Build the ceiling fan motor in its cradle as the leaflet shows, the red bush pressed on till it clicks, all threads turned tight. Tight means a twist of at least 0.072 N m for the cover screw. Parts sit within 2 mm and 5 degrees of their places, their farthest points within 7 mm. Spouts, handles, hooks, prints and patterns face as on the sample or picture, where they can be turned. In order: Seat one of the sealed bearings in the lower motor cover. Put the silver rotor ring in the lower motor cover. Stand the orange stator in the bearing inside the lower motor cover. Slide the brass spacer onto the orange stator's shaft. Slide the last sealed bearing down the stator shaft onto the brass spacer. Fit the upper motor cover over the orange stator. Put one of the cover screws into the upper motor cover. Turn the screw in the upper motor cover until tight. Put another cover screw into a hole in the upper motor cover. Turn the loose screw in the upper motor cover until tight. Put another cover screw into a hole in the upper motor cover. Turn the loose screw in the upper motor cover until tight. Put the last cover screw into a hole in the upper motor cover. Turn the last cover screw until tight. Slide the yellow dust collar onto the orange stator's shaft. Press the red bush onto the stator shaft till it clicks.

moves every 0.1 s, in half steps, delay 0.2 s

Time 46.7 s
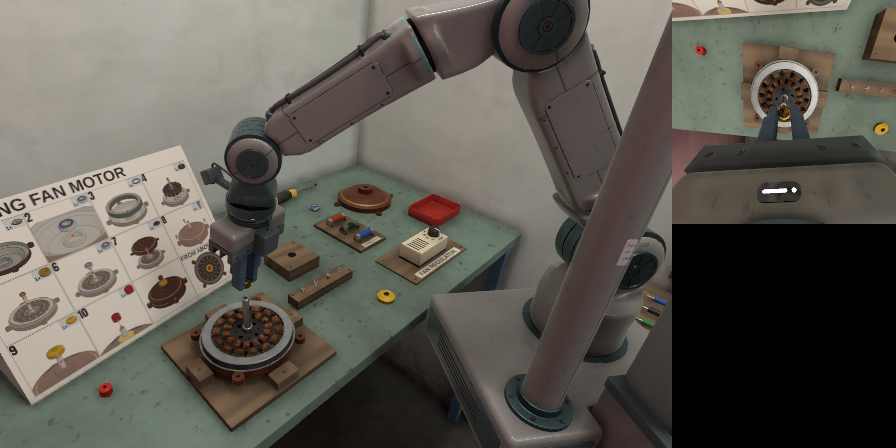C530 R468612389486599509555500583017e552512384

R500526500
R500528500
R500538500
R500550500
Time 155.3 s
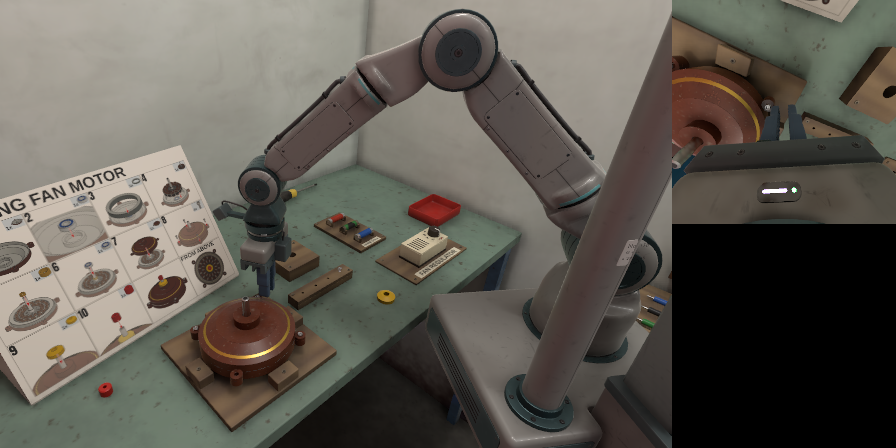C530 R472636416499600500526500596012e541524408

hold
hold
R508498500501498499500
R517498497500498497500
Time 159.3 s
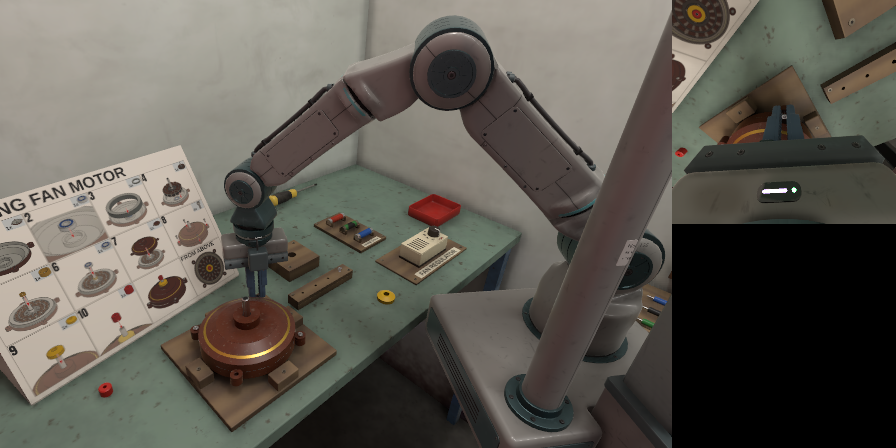C530 R468636413500600500595500530007e537526396

R503500500500556500500
R503500500500566500500
R504500498500566500500
R503500500500556500500
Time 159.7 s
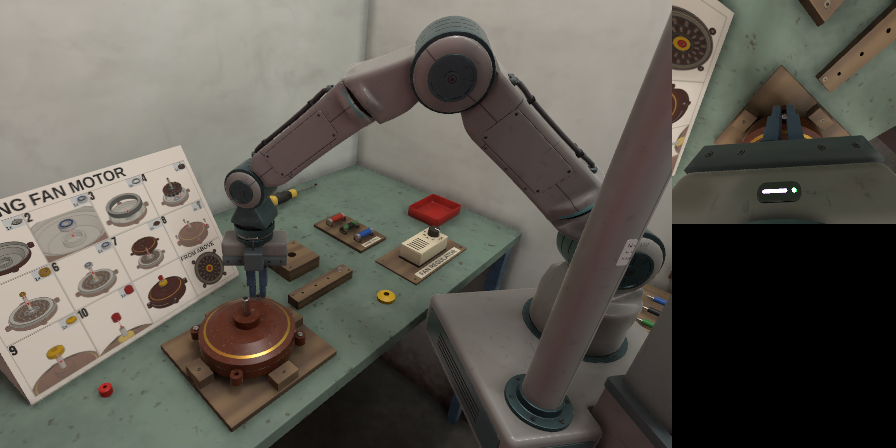C530 R469636413500600500600500501007e537526393

R503500500500542500500
R501500499500526500500
hold
R500500500
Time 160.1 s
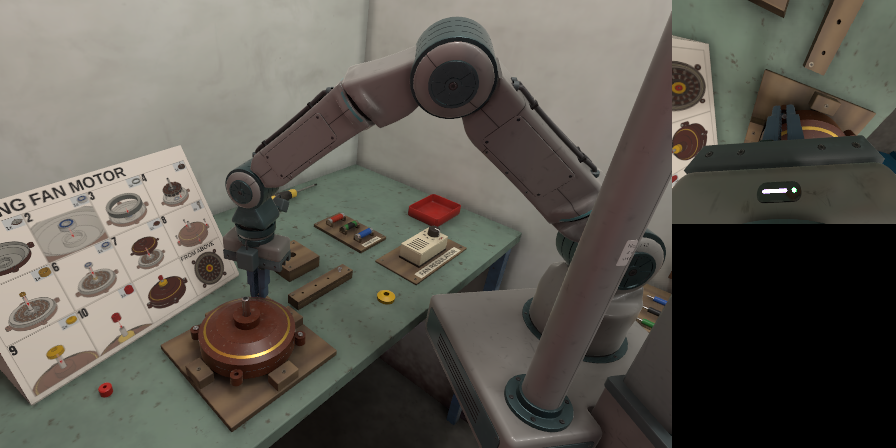C530 R470636412500600500594500465007e536526389

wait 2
R500500500500508500500
R500500500500514500500
R500500500500518500500
R500500500500516500500
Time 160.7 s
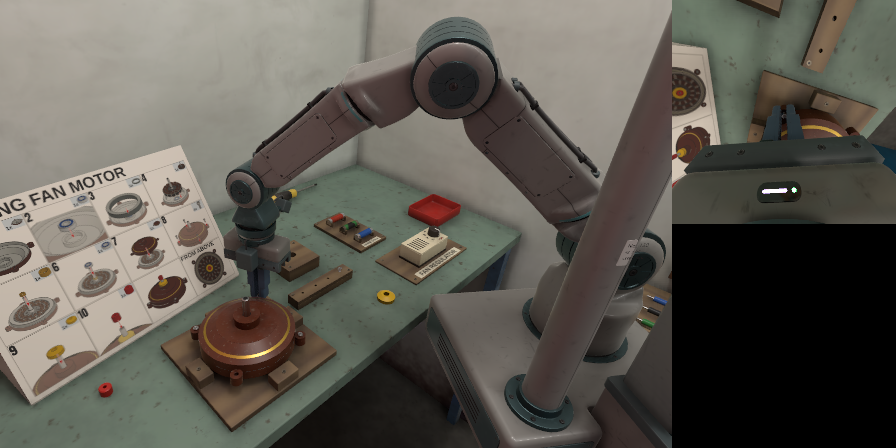C530 R470636412500600500592500461007e536526389

R500500500500512500500
R500500500500496500500
hold
R500500500500496500500
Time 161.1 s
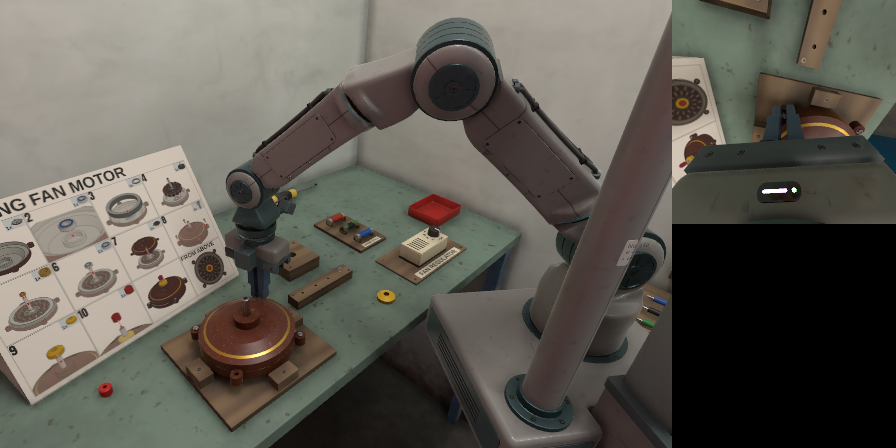C530 R470636412500600500588500453007e536526388

hold
hold
R500500500500500500510
R500500500500500500507
hold
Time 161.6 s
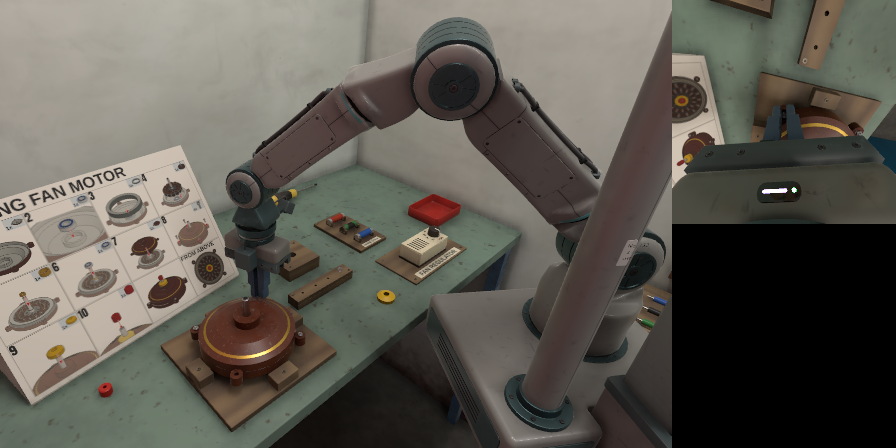C530 R470636412500600500590500456008e536526388

hold
R501496501
R500486500
R504476504
R519468515500498500500
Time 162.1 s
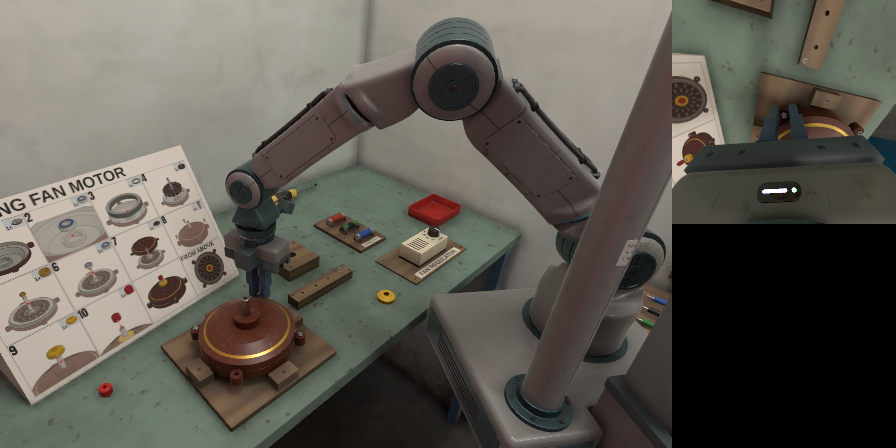C530 R470636412500600500590500456014e537526388

R541470533500492500500
R564486549500482500500
R577504559500472500500
R583516564500468500500
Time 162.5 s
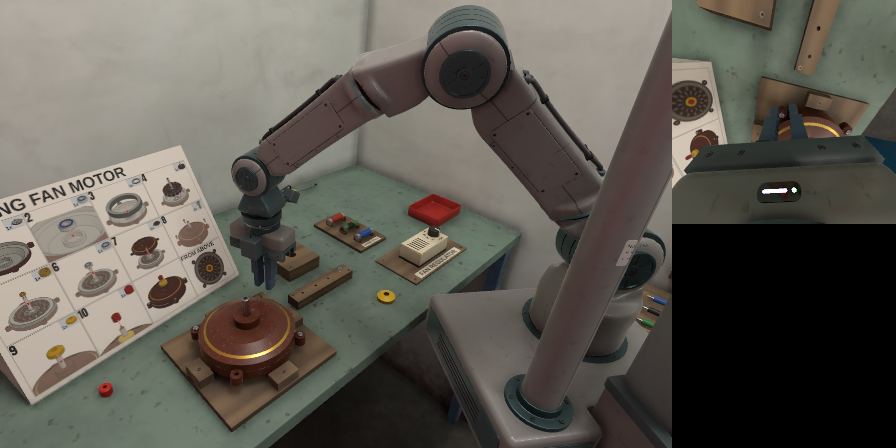C530 R475630416500600500591500459014e542520391

R584518565500468500500
R584520565500468500500
R581520563500470500500
R574518556500474500500
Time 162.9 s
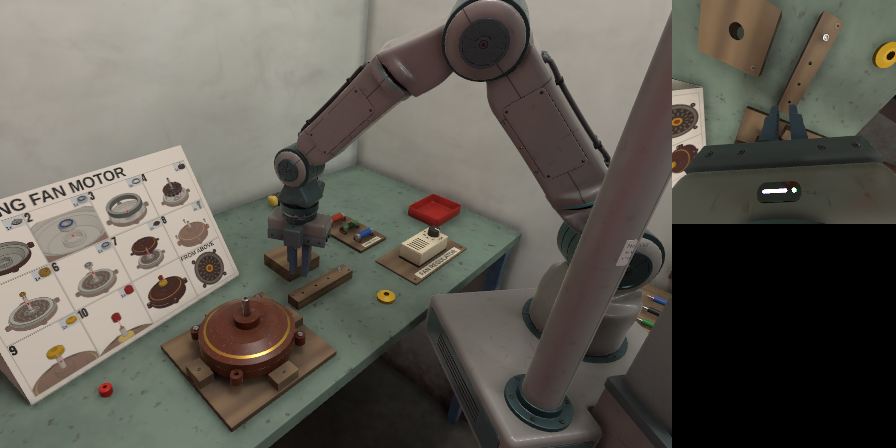C530 R492633429500600500598500480014e549515401

R562514548500480500500
R543510533
R528508520499496499500
R513504510
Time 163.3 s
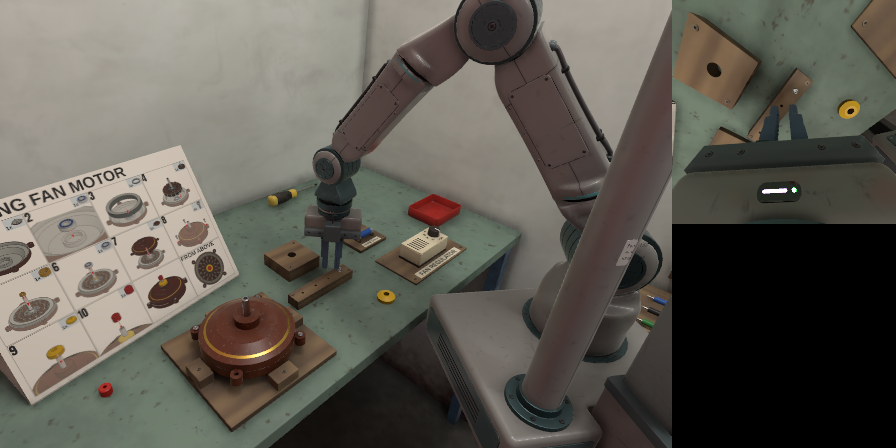C530 R506637440500600500600500497014e554513408

hold
hold
R500500500500500500503
R500502500
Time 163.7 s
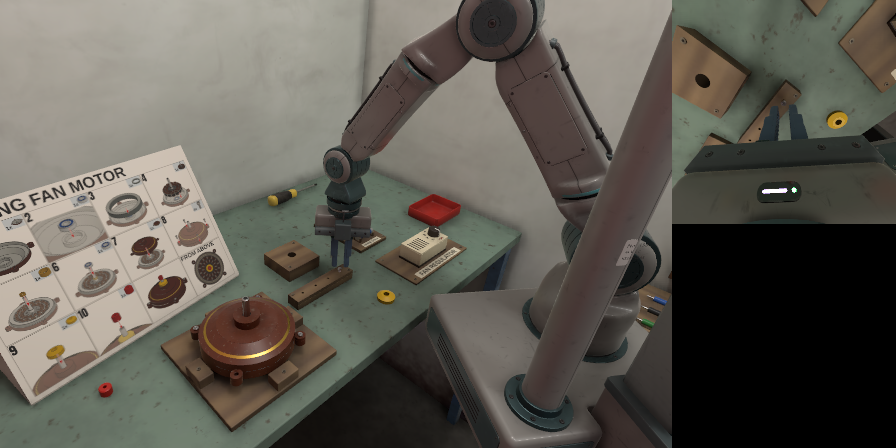C530 R508638442500600499600500498014e554513409

R499506499501502501500
R500508497
R501510499
R500510500
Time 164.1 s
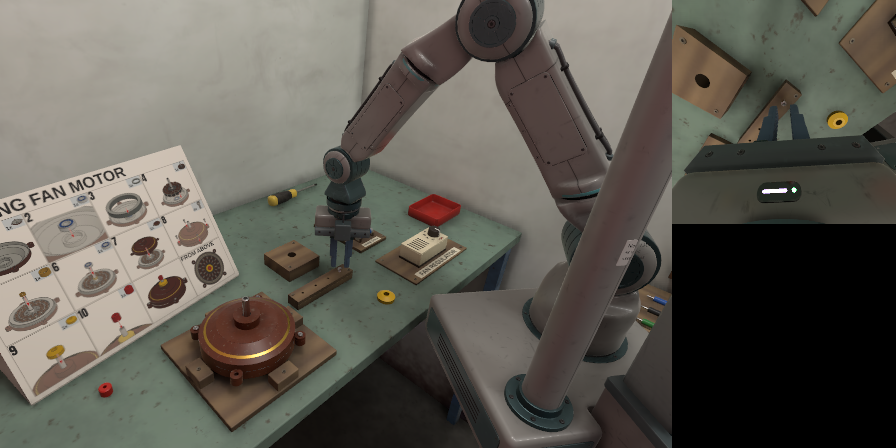C530 R508639442500600500600500498017e554513409

R500510500
R500508500
R500508500
R500506500
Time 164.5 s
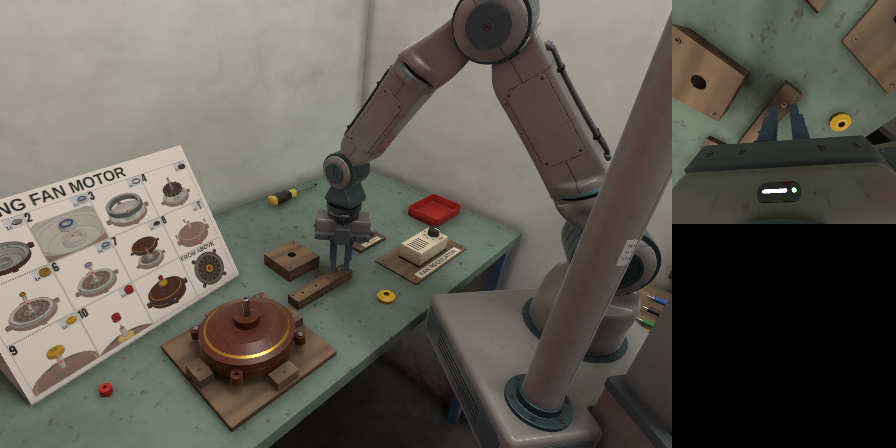C530 R508641442500600500600500497017e553514410

hold
hold
R500500500500500500483
hold
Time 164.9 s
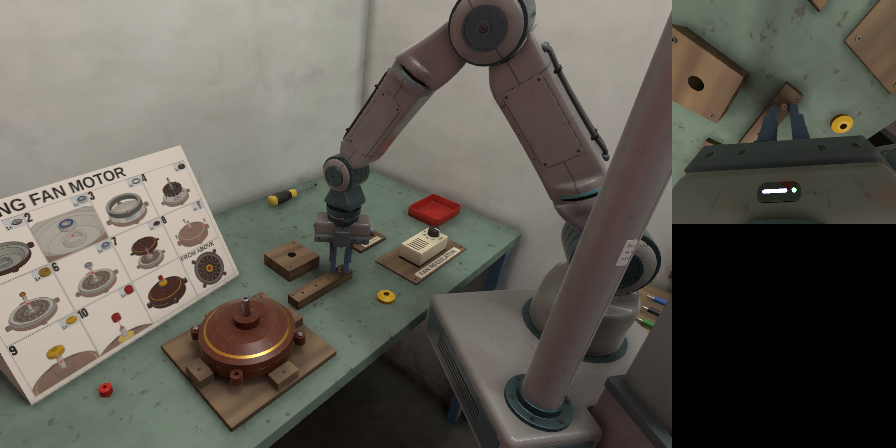C530 R508642442500600500600500497017e552514410

hold
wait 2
R501492499
R498478496
R486466474500496500500
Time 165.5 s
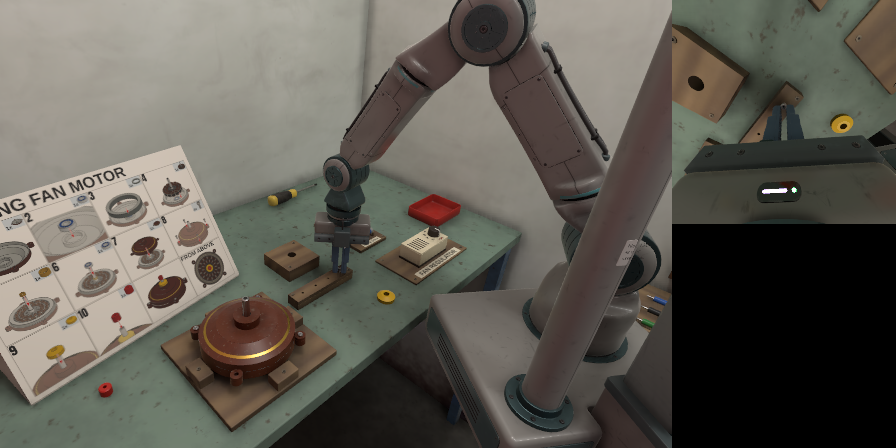C530 R508642442500600500600500497007e552514410

R470460444500494500500
R458460419501488499500
R452458408500484500500
R449462403500482500500
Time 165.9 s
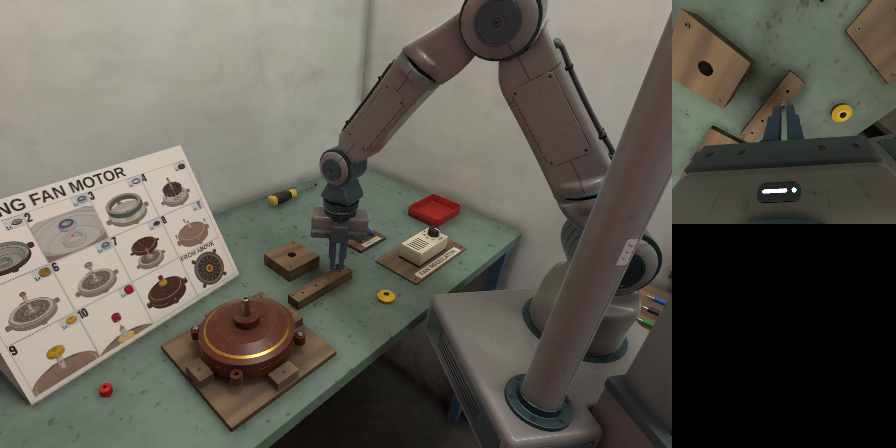C530 R504635434500600500600500500007e555511403

R447464401500480500500
R446466400499480499500
R447466401499480499500
R447466401499480501500
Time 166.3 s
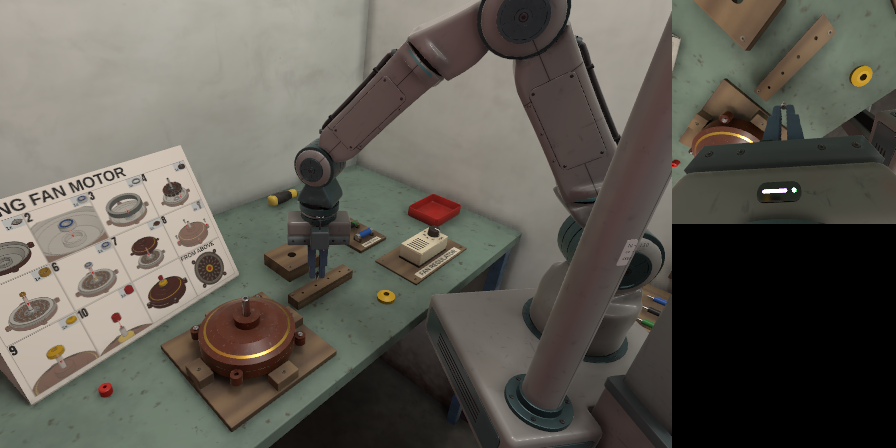C530 R494627414500600501599500513007e555510394

R447468398499480501500
R447472398500480500500e483514457
R447478398500480500500
R446490397500480500500
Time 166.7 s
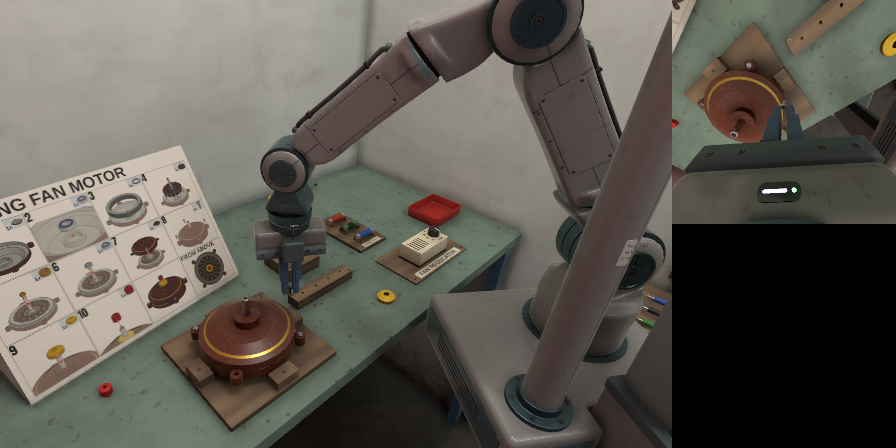C530 R483620394500600500596500527007e553511386

R446500400499480501500
R453526412500482500500
R462550429500488500500
R479556455500494500500
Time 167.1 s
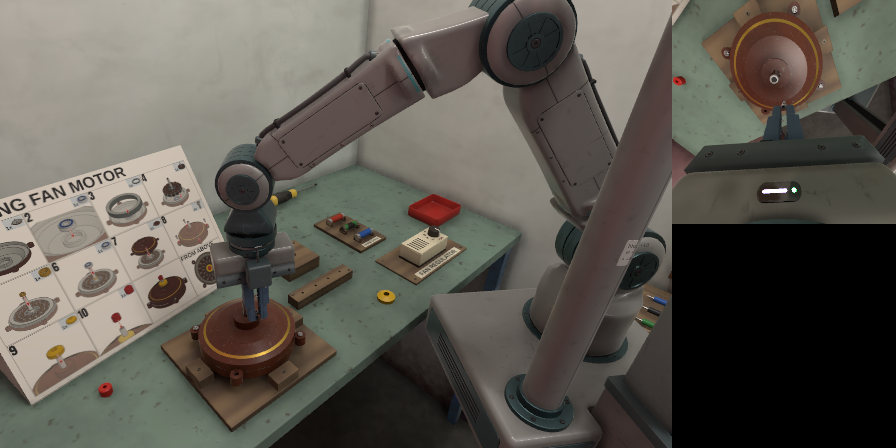C530 R472619374500600500591500540007e546518378

R491546480
R499526499
hold
hold
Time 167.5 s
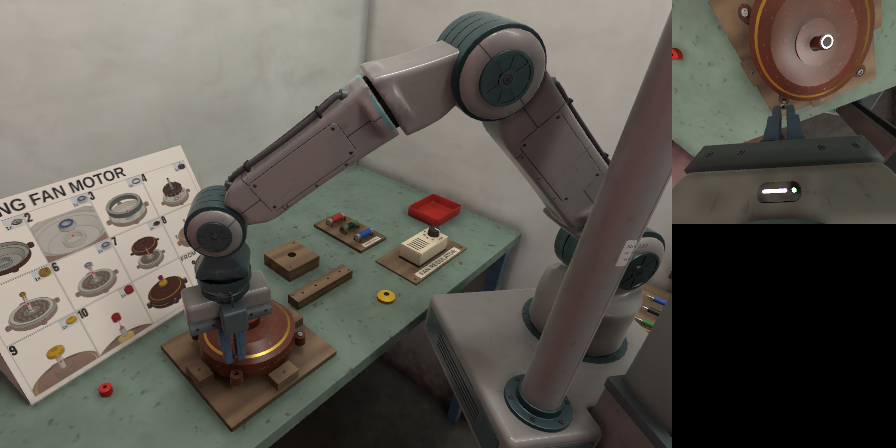C530 R468629366500600501590499544007e541524375

hold
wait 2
R503502497497498500500
R504506496496496499500
R505508494494496497500
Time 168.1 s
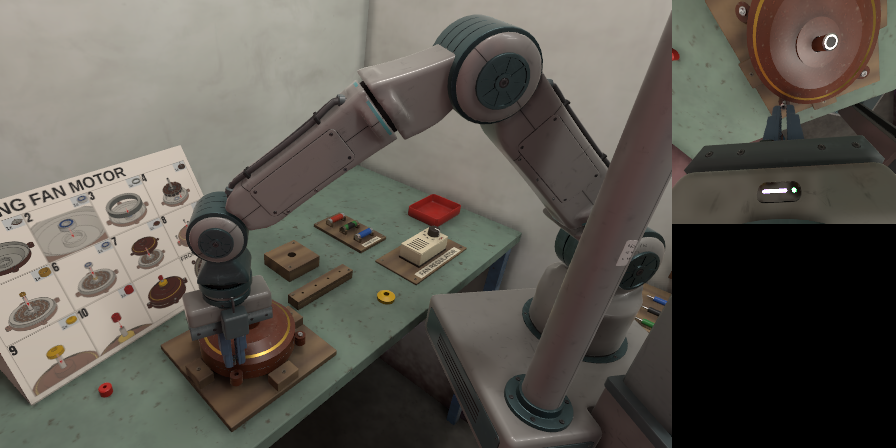C530 R468629366500600500590500544007e541524375

R505508494494496497500
R504508496
R503510497499498499500
R501510499
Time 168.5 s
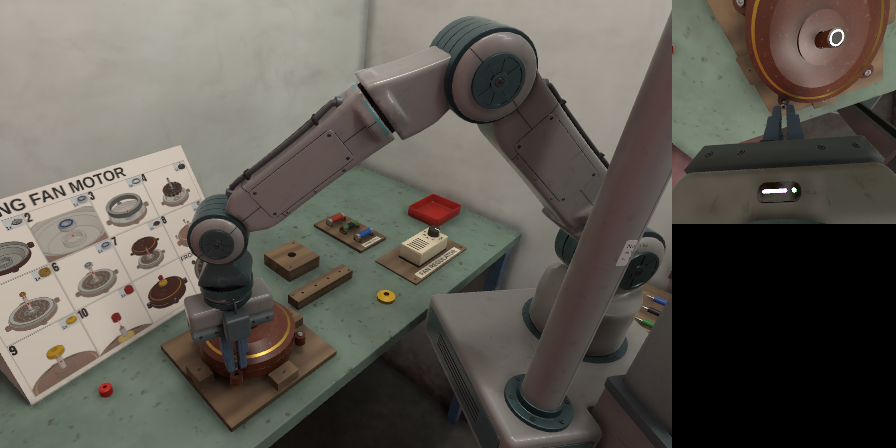C530 R469631365502600497588500547007e540524377

R500510500499500499500
R500510500
R500512500
R500512500
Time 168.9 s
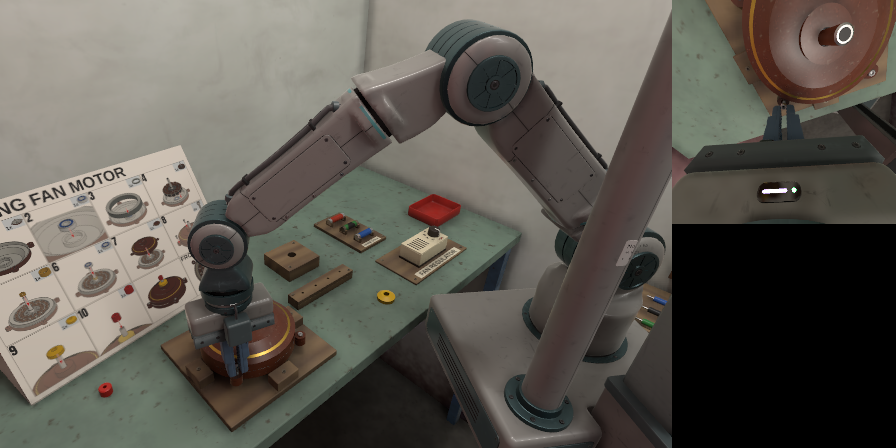C530 R469633364503600496588500547007e539525377

R501510501
R501508501
R500500500
hold
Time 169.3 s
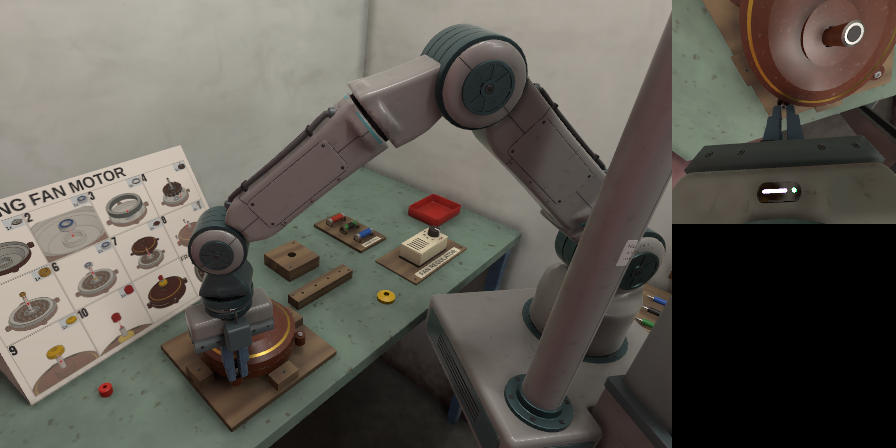C530 R469635364502600496588500547007e538526377

R500500500
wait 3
R500500500501526499500
R500500500501556499500
R497500500503582497500
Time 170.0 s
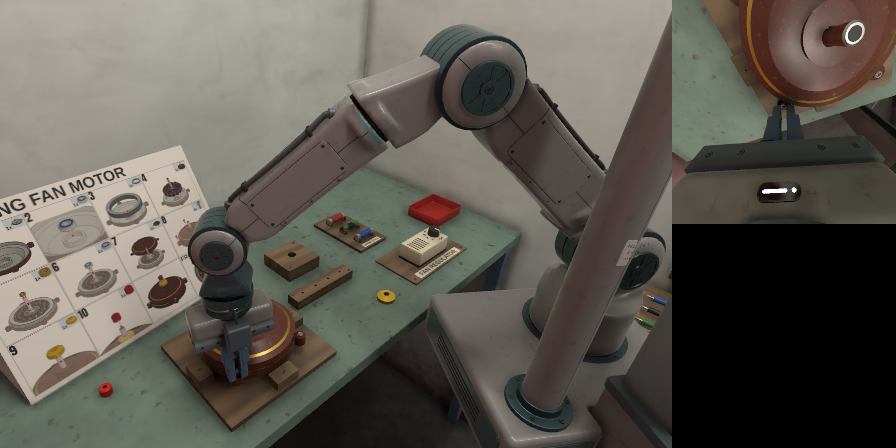C530 R469635364502600496591500542007e538526376

R497500500504596496500
R496500502504602493500
R494500503503594494500
R497500503501558496500
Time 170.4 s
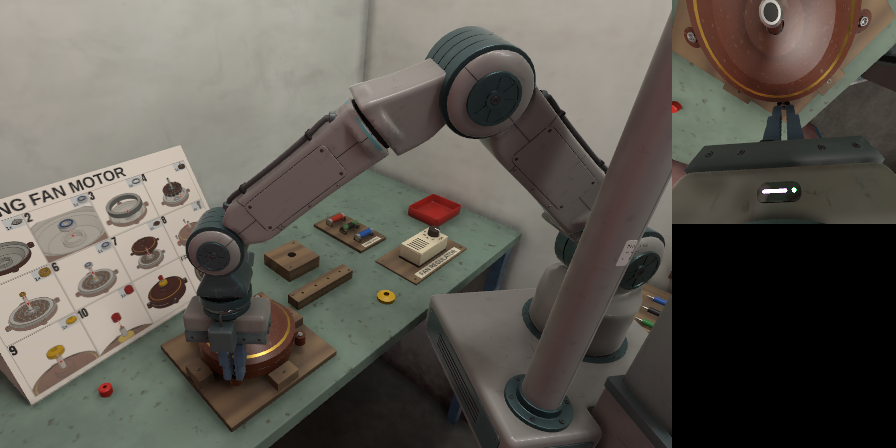C530 R468635364502600496598497480007e539527370

R499500501501524499500
hold
hold
R501500501500498500510
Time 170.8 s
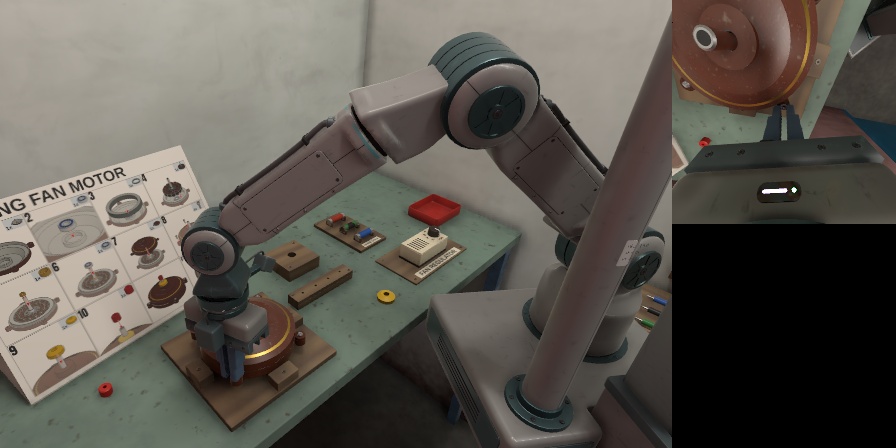C530 R467635364502600496589496455007e539528368

R501500501500498500505
hold
hold
R499500499500498500500
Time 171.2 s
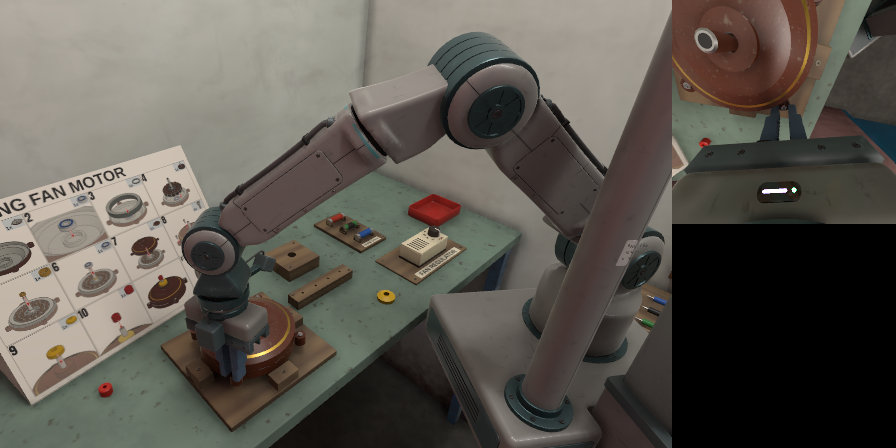C530 R467635364502600496590496456012e539528368

R497500494504486504500
R498502490509470505500
R498502484506442505500
R497502486501416501500
R491500492500398500500
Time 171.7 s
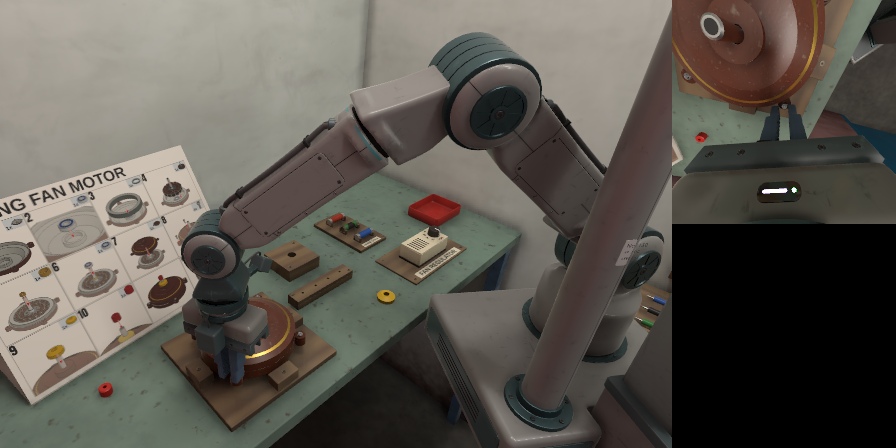C530 R467635363500600500595500469012e539528367

R491500492500392500500
R494500492499390501500
R497500494499392501500
R499498499499396501500
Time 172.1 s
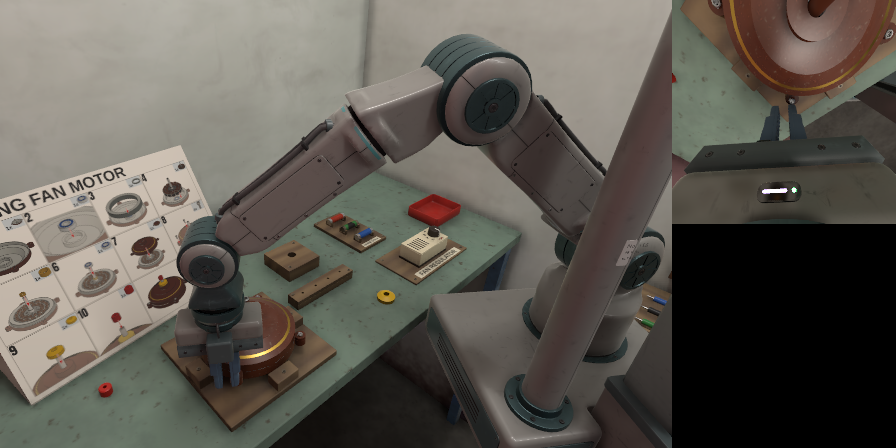C530 R465636361500600500592500539012e537528373

R497500500500404500500
R496500502500420500500
R496500502500438500500
R499500501500466500500
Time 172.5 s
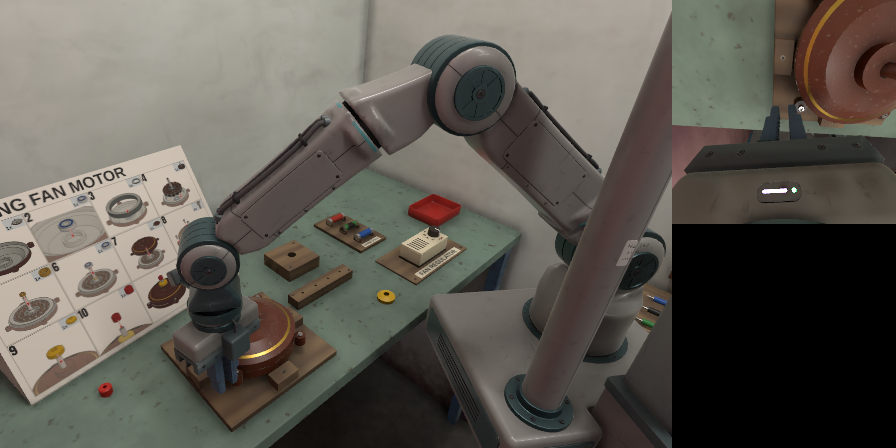C530 R465636360500600500551500586012e535529378

R500500503500488500500
hold
hold
R517500497499502499500
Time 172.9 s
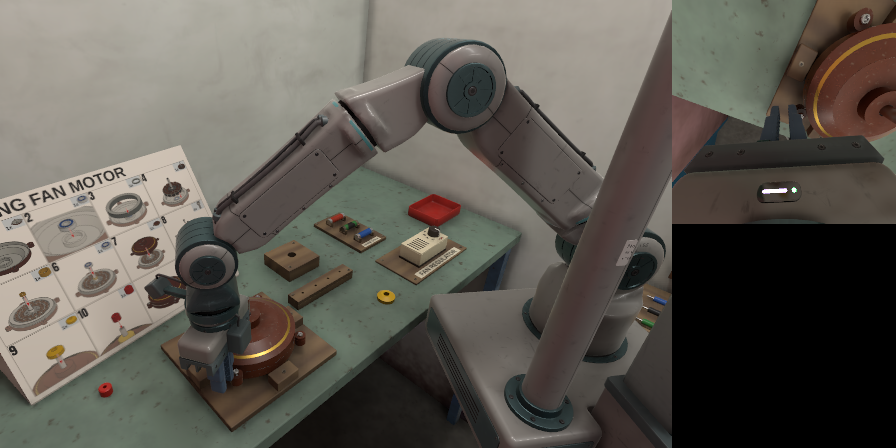C530 R464636361500600500525500597012e535529381

R528500493499504499500
R527500498
R514500505
R497500509
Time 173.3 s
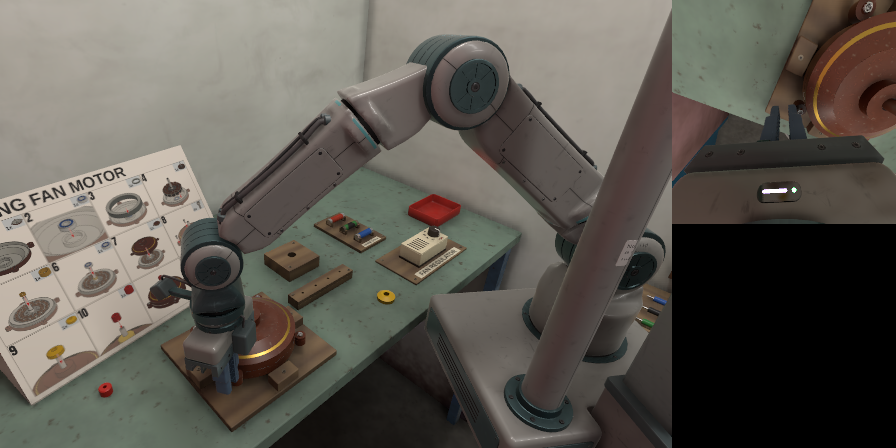C530 R467636360500600500526500596012e536527381

R486500509
R478500512
R478500509
R482500505
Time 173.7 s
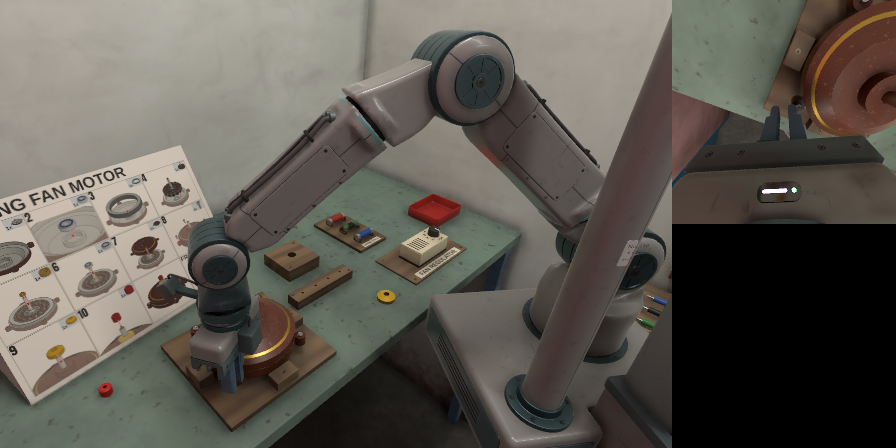C530 R467636361500600499527501596012e536528382

R491500497
R511500491
R527500489
R528498496
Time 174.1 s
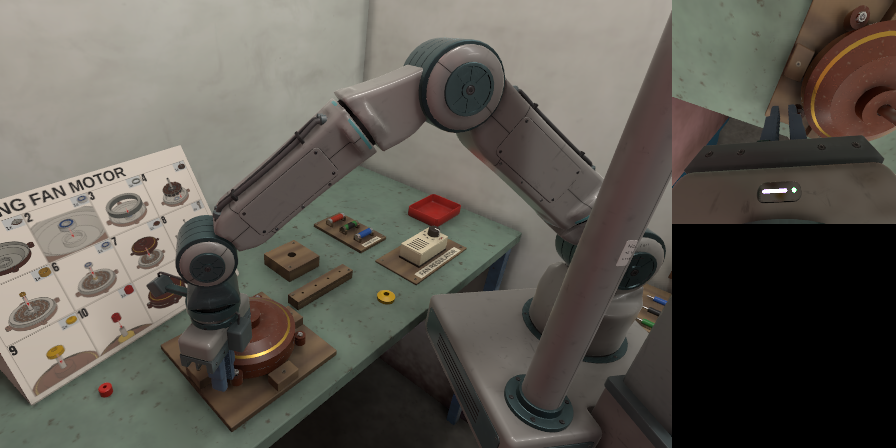C530 R464636361500600499527500596012e535529381

R514498505
R497500509
R486500509
R478502512
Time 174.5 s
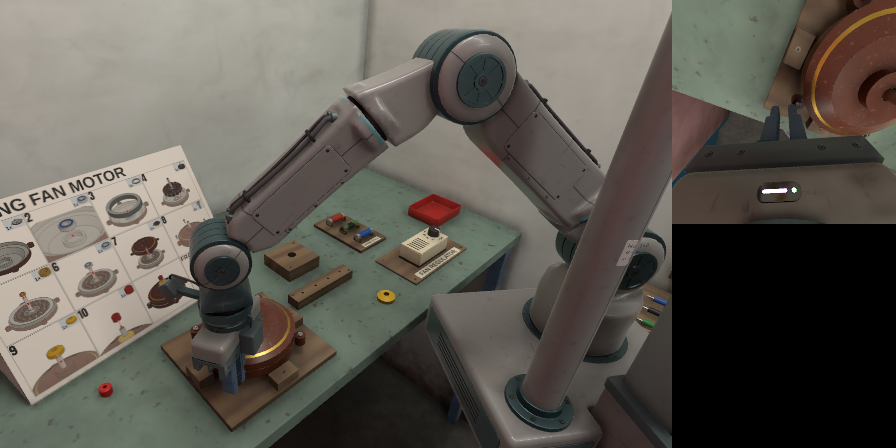C530 R468636360500600499527501596012e537527381

R476502511
R482500505
R493500496
R511500491
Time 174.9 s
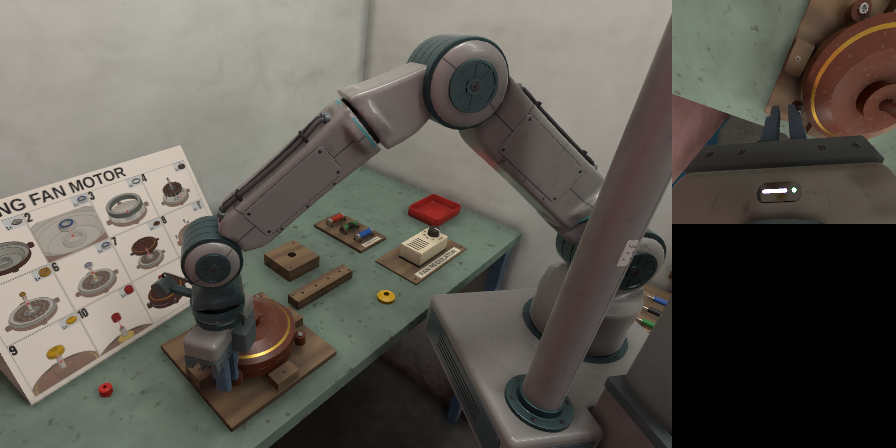C530 R465636361500600499527501596012e535529382

R528500491
R527498498
R514498505
R497500509
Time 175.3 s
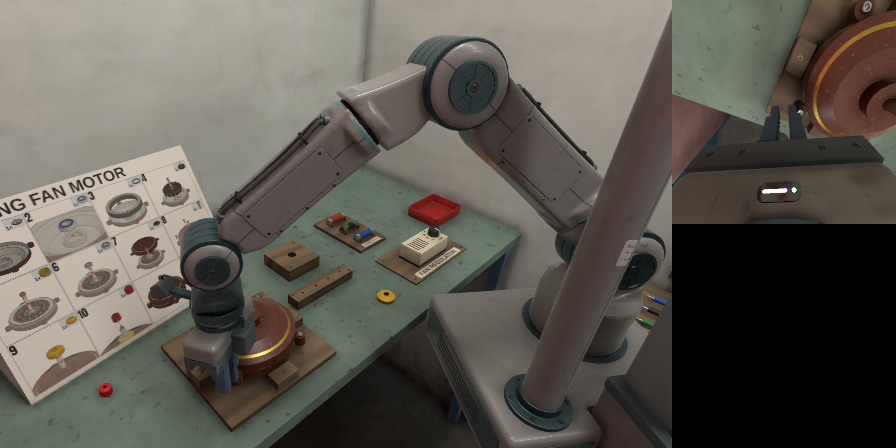C530 R468636360500600500527500596012e536527381

R486502509
R479502511e490514496
R476502511
R482500505
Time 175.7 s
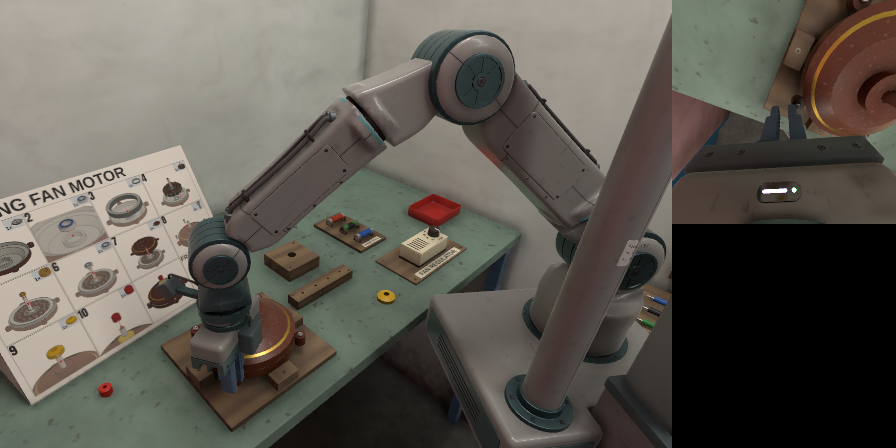C530 R467636361500600499527501596012e536528381

R491500497
R511500491
R527500489
R528498496
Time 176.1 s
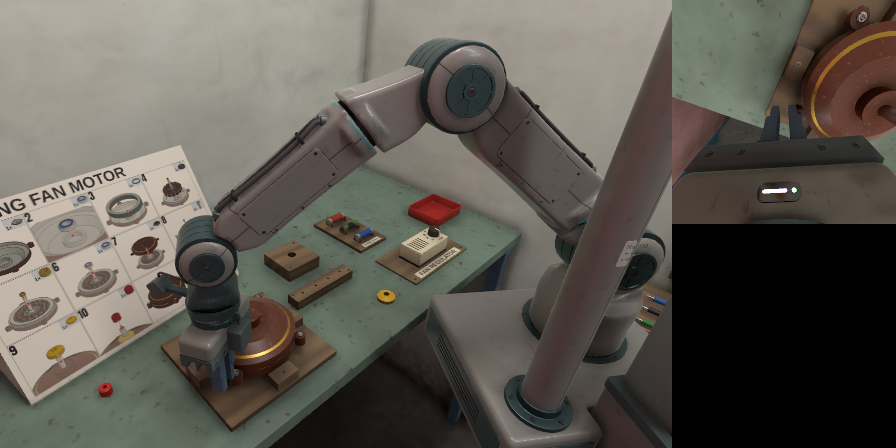C530 R464636361500600499527500596012e535529381

R516498504
R499500507
R486500509
R478500512
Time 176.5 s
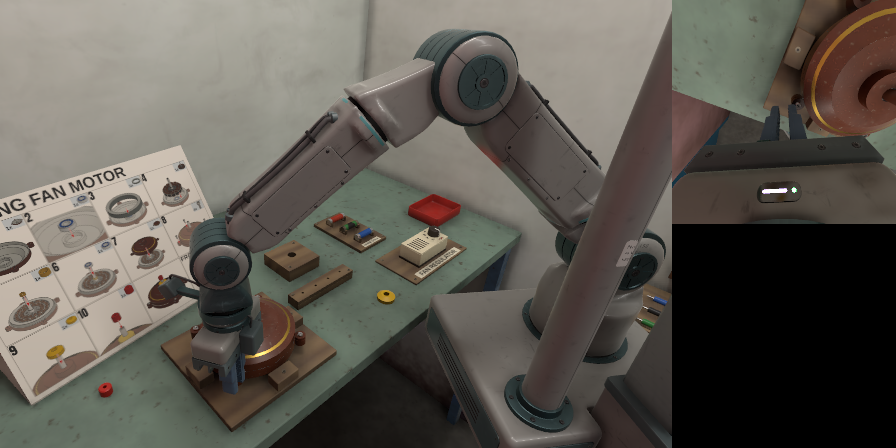C530 R468636360500600499527501596012e537527381

R476500511
R482500505
R489500498
R496500496
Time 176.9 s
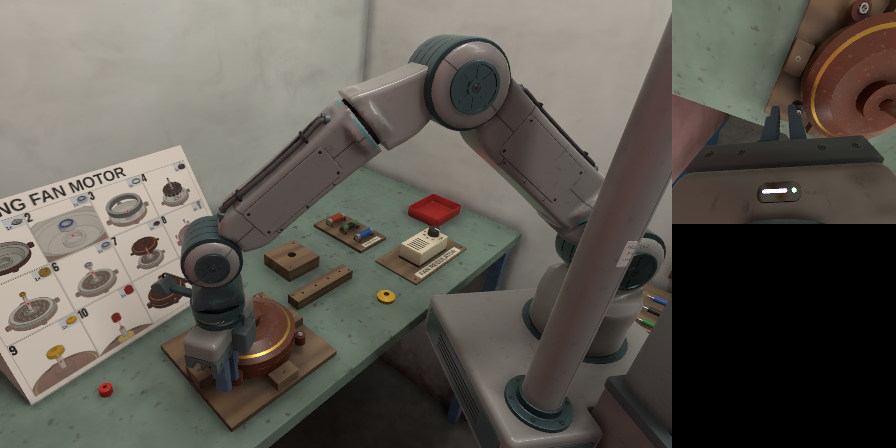C530 R465636361500600499527501596012e535529381

hold
hold
hold
R515500495
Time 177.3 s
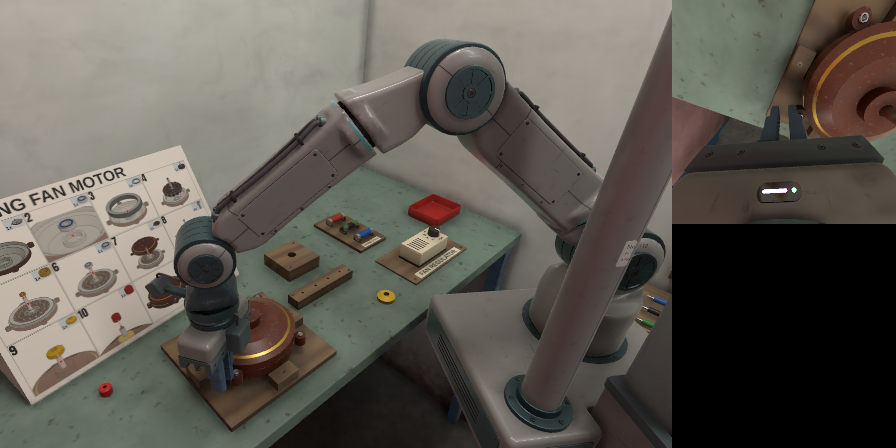C530 R464636361500600500527500596012e534530381

R529500492
R528498496
R513498504
R497500509
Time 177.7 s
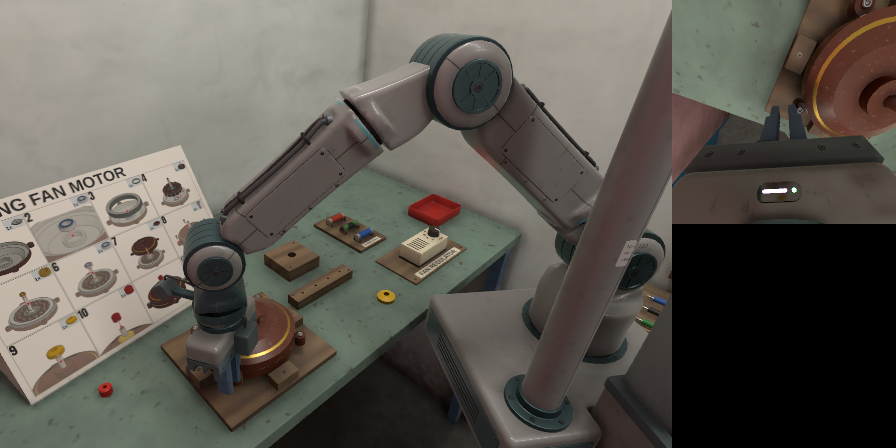C530 R468636360500600500527500596012e537527380

R486500509
R479500511
R478502509
R483502503
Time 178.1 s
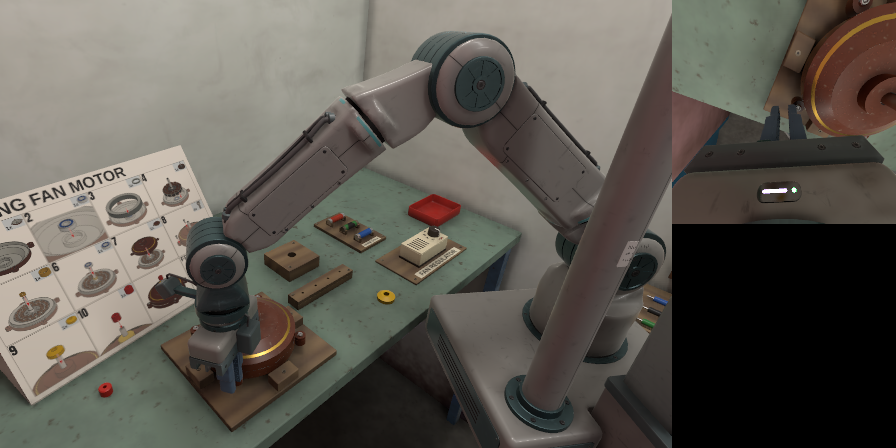C530 R466636361500600499527501596012e536528381

R493500496
R511498491
R527498489
R525500496
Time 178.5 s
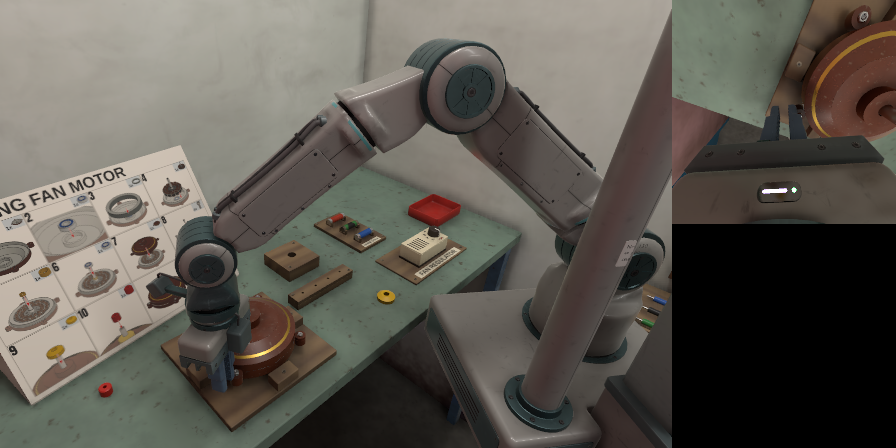C530 R465636361500600500527500596012e535529381

R516500504
R497500509
R486500509
R479500511
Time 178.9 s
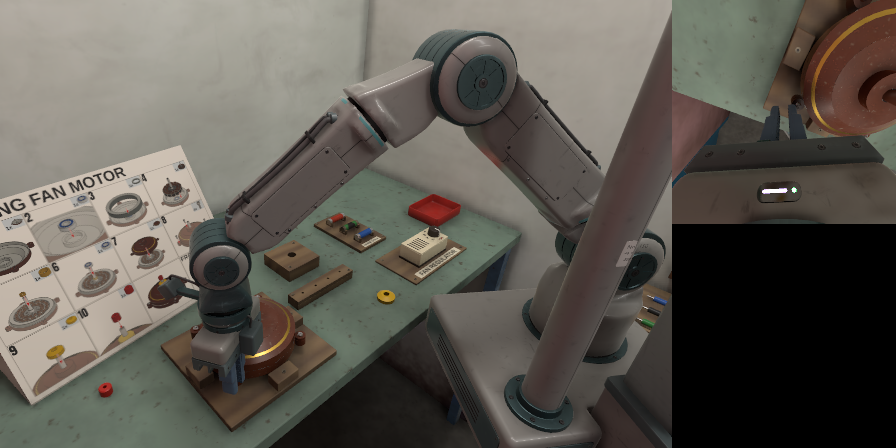C530 R468636360500600499527501596012e537527381

R478500509
R483500503
R491500497
R511500491
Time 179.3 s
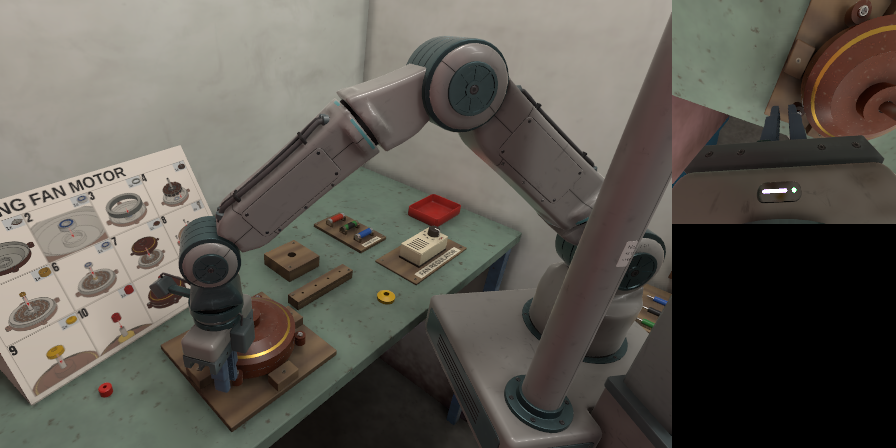C530 R464636361500600499527500596012e535529381

R527500489
R528498496
R516498504
R497500509
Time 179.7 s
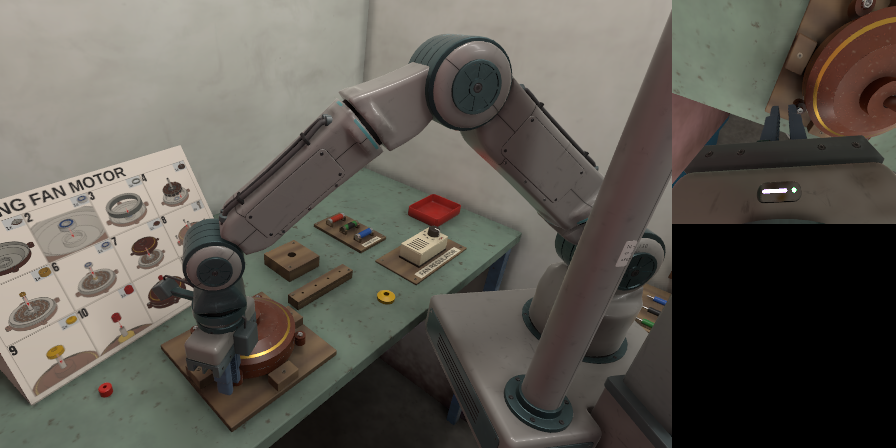C530 R468636360500600500527500596012e537527380

R486500509
R479500511
R478500509
R482500505
